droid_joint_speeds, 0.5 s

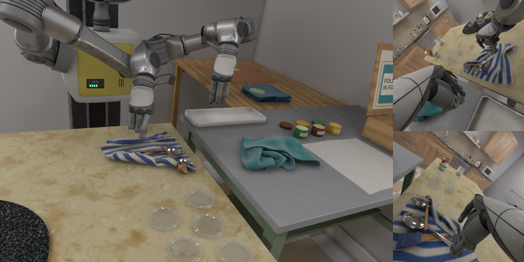R joints 114 35 -99 126 72 -93 141, 564 4 826, 12 -6 -99, 88 -45 14, 18, tips 16 25 122, 17 73 124, 6 47 80, -11 44 71. L joints 95 91 -73 131 99 -62 30, 535 263 918, -8 5 -100, -82 57 9, 0, tips 18 -47 133, 26 -57 136, 6 -55 134, -11 -55 131. Torso joints 466. Base. Camera 1307 -284 1245, -76 48 -44, 48 87 13

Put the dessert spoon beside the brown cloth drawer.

[-0.02, -0.04, 0.05, -0.09, 0.03, 0.06, -0.09, 0.90, 0.000, 0.010, -0.001, 0.001, -0.007, 0.000, 0.000, 0.001, -0.003, 0.000, 0.000, 0.000, 0.00, 0.04, 0.02, -0.04, 0.06, -0.02, -0.08, 1.00, 0.000, 0.000, 0.000, 0.001, 0.002, -0.001, 0.000, 0.000, 0.000, 0.000, 0.000, 0.000, 0.000, 0.000, 0.000, 0.000]
